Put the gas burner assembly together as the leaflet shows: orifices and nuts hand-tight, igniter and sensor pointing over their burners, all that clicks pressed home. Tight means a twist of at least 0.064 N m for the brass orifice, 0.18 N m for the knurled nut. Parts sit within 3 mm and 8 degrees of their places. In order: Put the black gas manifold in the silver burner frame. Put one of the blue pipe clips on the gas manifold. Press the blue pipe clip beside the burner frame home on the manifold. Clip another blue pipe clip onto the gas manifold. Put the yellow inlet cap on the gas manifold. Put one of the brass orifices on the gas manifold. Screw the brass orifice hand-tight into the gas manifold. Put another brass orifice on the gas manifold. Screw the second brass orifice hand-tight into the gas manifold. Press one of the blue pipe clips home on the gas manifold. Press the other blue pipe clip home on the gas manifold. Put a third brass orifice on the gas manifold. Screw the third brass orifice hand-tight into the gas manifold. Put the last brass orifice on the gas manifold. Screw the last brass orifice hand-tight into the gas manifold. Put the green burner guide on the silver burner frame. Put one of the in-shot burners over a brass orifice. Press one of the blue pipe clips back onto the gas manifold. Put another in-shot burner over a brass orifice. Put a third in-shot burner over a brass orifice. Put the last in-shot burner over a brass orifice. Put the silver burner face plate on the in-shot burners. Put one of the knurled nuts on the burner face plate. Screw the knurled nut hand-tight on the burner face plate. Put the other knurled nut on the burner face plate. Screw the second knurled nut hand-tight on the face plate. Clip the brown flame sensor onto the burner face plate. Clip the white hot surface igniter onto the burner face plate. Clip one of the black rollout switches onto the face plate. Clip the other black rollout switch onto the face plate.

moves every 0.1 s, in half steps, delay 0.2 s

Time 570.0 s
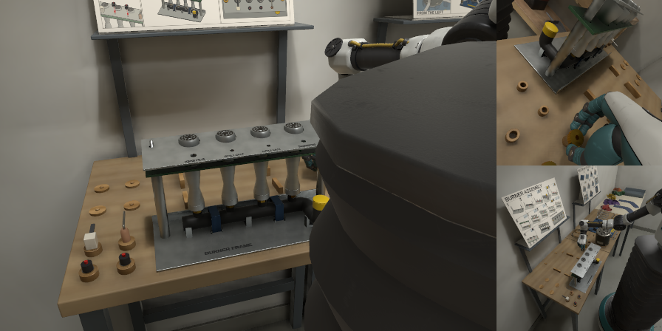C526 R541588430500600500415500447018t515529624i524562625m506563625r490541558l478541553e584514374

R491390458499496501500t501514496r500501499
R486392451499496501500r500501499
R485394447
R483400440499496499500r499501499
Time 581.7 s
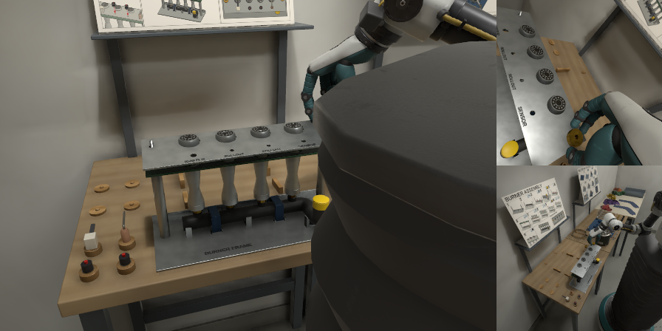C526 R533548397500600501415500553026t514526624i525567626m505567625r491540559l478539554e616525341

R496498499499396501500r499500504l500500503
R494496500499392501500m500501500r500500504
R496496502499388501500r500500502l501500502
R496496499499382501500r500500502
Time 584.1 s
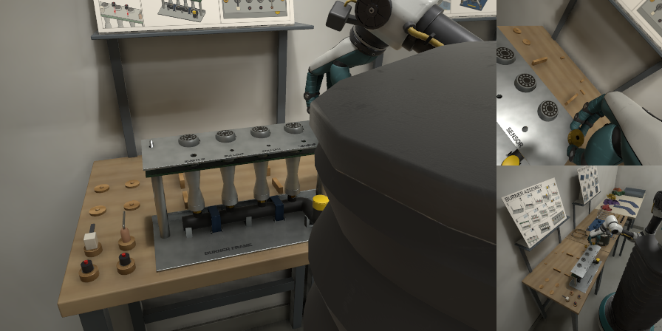C526 R533548396499600500443499582020t514529624i524563625m506564625r490540559l479540553e597534325

R499498499499408499500i500503500m500501500
R497498497497406500500m500501500r500500502l500500502
R494498497499402501500
R494496497499400501500m500501500r500500502
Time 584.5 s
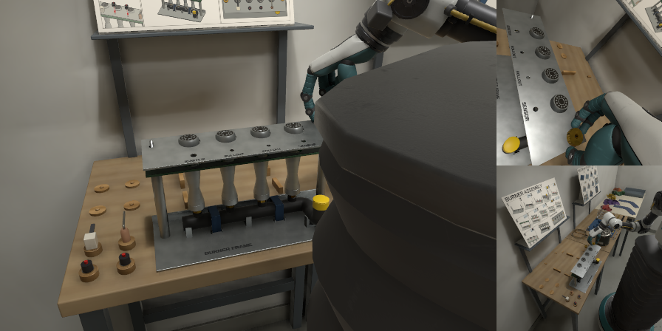C526 R534548397501600501411500545026t515526624i524567625m506567625r490540559l479540554e619521345

R496496499499394501500r500500502l500500501
R496498499499390501500r500500502l500500502
R496496499499384501500r500500502
R496496499499380501500m500501500r500500502l500500502
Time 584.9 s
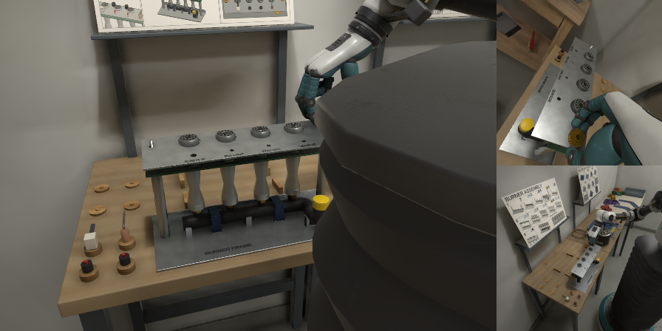C526 R534548396501600501402501481027t515526624i524568625m506568625r490540562l478540556e624508362

R496496499499394501500t500504500i500496500m501495500r500500503l501499502
R494496497499436499500
R497496497500494497500i500495500m500495500
R500498497500556497500t500499500i500495500m500496500
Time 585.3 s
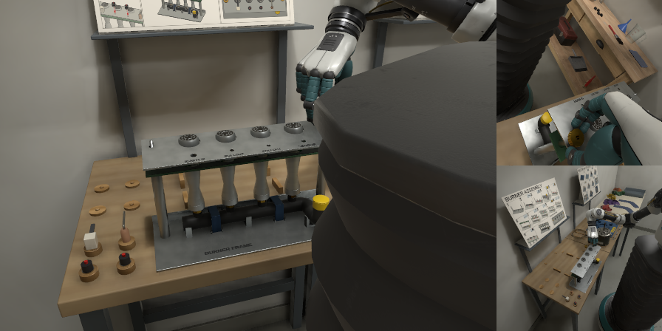C526 R533548397499600501442500419025t515526624i524567625m506567625r491540565l478539558e602516367

R503498497500598500500t501506499i499498499m500498499r500500499
R503498497500616500500t502513496i499496498m500495497r500500497l500500498
R500498497501618501500t503519495i499494498m499492496
R497498497500614503500t502516496i499492498m499490496r500500497l501500497
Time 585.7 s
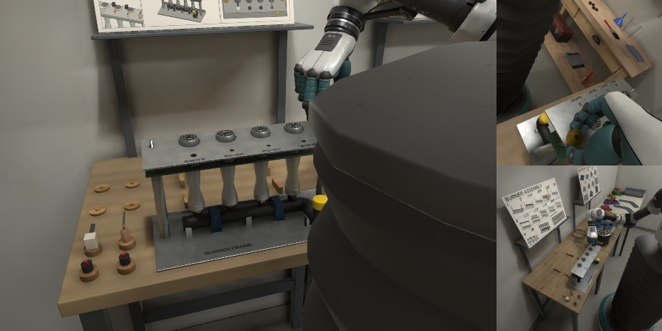C526 R533548397501600500425501434020t514527624i524563625m507563626r491540566l479539559e609514366

R496496496500612503500t502515496m499489496r500500497
R496496496501604501500l501501497
R494496497501600501500i498492497r499500497
R496496499503596500500l500500498
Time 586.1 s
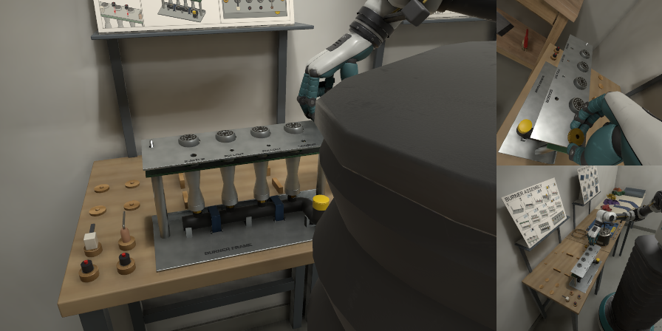C526 R534548396500600499400500504017t515531624i524563625m506564625r491540562l480539556e626509359

R496496499501594499500r500501497l500500498
R497498500501592499500t502514495i499493498m500491496r500500498
R497496497500568500500t501506498i500497499m500496498r500500499
Rt500499500i500501500m500501500r500500502l500500501
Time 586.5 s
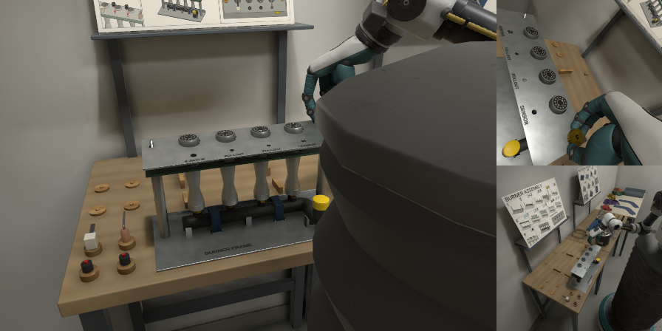C526 R533548396499600500422500563017t515530624i523563625m506563625r490540559l479539553e611528336

Rt500498500i500503500m500502500
Rt501497500i500504500m500503500
R499498499
Ri500501500m500503500r500500501l501500501
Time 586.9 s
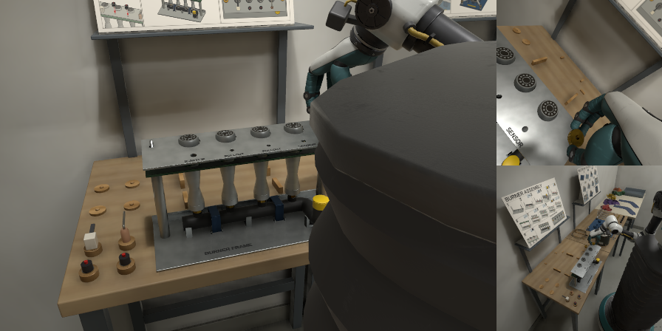C526 R533548396499600500444500583021t514528624i524565625m506565626r491540560l479540553e597534324

Rt500499501r500500502l501499502
Ri500501501r500501503l500499502
R499498499501498499500r500500502
R497498500501476499500r500500502l500500502
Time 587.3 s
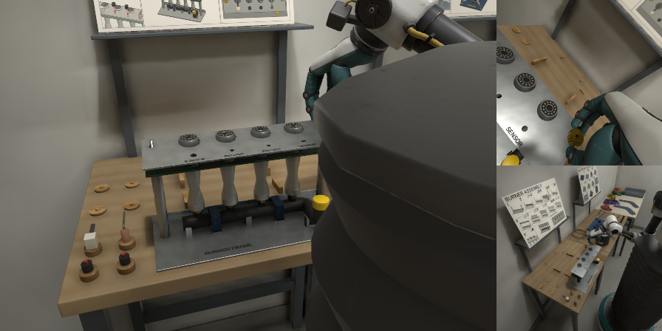C526 R533548396499600500444500583026t514526624i524567625m506568625r491540561l479539555e596534324

R497498500500442500500
R500498500500418500500
R501498499499410499500l500500501
R500498497497408500500r499500501
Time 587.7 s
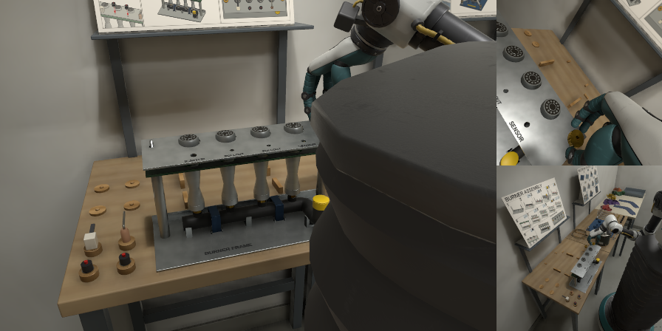C526 R533548396500600501431499573027t514526625i524568626m506568625r491540564l479539557e604532330

R496498496497404500500
R496498496499398501500
R496496499499392501500
R496496502499386501500
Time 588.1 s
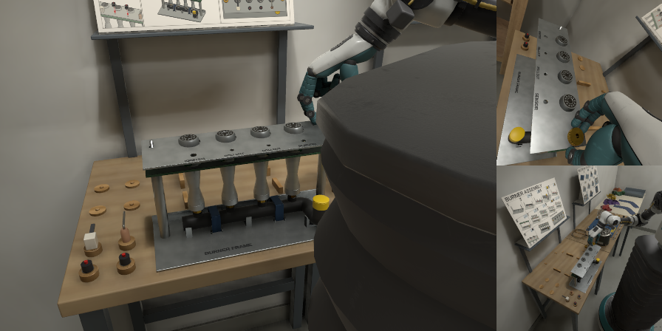C526 R534548396501600500402501520027t514526625i524568626m506569625r490540565l479539558e625513354

R496496502499384501500
R496496499499380501500r500500501l500500501
R496496499499388501500t501507500i500493500m501495500
R496494499497426500500
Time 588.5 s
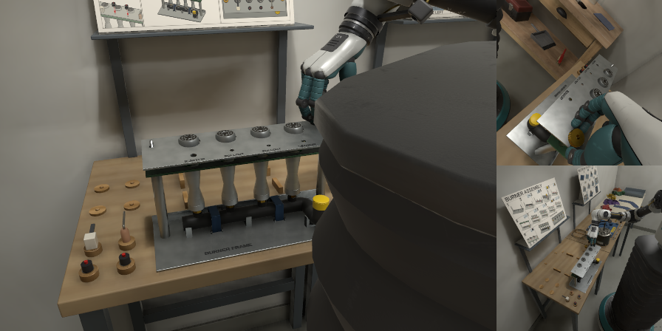C526 R534548396500600501414501449027t514526625i524568626m506569625r490540565l479539558e615511365

R497496497499480499500t500503500m500495500
R498498496501546499500t498507498i500496499m500499499
R500498497501592499500t499515496i499493498m500496498r500500498l501501499
R501498499500614500500t500519494i498491497m500494497r500500497l501501497
